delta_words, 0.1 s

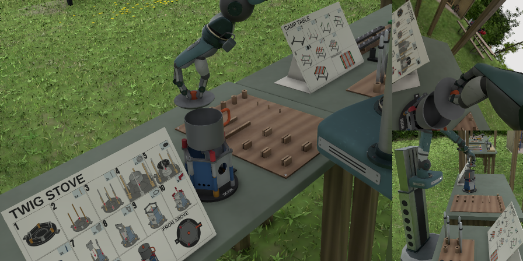R -53 465 1018, -1 100 0, -98 -1 20, 10, tips 15 33 124, 21 57 125, 4 59 125. Base. Camera 737, -5 49 87, 100 10 0

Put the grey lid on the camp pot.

R right 17 down 14 tipright 1 close 10t501508498i500495498m500498499 B500500500
